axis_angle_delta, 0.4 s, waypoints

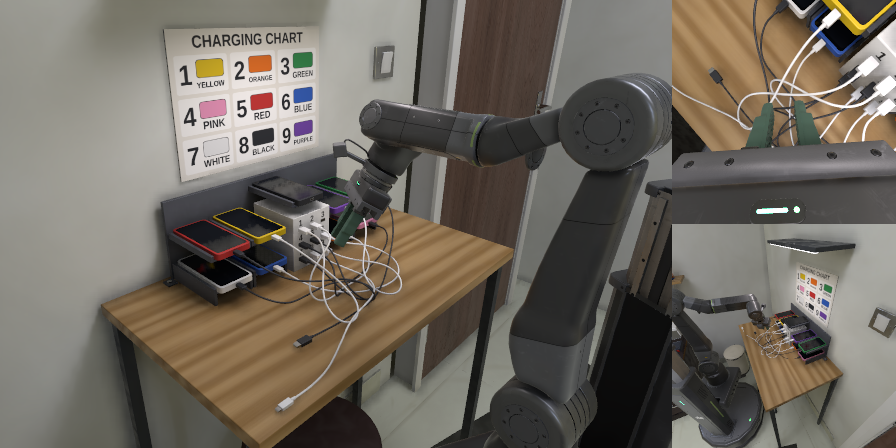R 255 -368 985, 49 -8 -87, -16 -99 0, 23. Camera 550 414 1384, -31 -86 -41, -94 34 2

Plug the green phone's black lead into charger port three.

position: 8.5 10.8 -5.7; rotation: 0.01 0.01 1.00 28.2; gripper: 2.6
